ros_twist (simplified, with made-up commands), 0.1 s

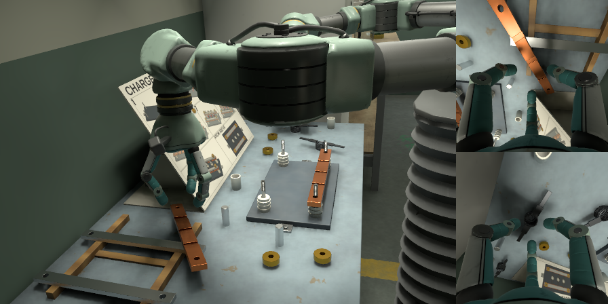R 580 -158 909, 0 0 -100, -28 96 0, 45, tips 0 -30 146, 26 15 147, -26 15 146. L 522 419 942, -5 10 -99, 63 77 5, 57, tips 0 37 146, 32 -19 147, -31 -18 146. Base. Camera 77 886 1289, 54 -74 -39, -82 -56 -8

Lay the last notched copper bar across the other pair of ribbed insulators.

right_twist: {linear: {x: 0.000, y: 0.000, z: 0.000}, angular: {x: 0.00, y: 0.00, z: 0.00}}
right_gripper: {position: 0.045}
right_thumb: {thumb_x: 0.000, thumb_y: 0.000, thumb_z: 0.000}
right_index: {index_x: 0.000, index_y: 0.000, index_z: 0.000}
right_middle: {middle_x: 0.000, middle_y: 0.000, middle_z: 0.000}
left_twist: {linear: {x: 0.003, y: 0.000, z: -0.059}, angular: {x: 0.00, y: 0.00, z: 0.00}}
left_gripper: {position: 0.057}
left_thumb: {thumb_x: 0.000, thumb_y: 0.000, thumb_z: 0.000}
left_index: {index_x: 0.000, index_y: 0.000, index_z: 0.000}
left_middle: {middle_x: 0.000, middle_y: 0.000, middle_z: 0.000}
cmd_vel: {linear: {x: 0.000, y: 0.000}, angular: {z: 0.00}}
